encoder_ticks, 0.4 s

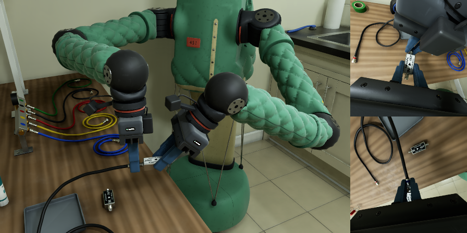R joints 91 14 -84 68 -95 89 117, 963 60 134, 12 6 -99, -89 -44 -13, 11. L joints 60 28 -37 88 -104 84 -20, 939 110 141, 27 -62 -74, -89 -46 6, 24. Torso joints 552. Camera 1457 336 534, -84 -30 -45, -33 94 -1
3085,2205,1096,2821,965,3062,3383,11,2725,2365,1627,3049,860,2999,1823,24,552

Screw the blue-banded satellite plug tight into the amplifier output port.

3099,2128,1079,2671,1035,3206,3315,0,2708,2415,1559,3180,624,2870,1757,0,552
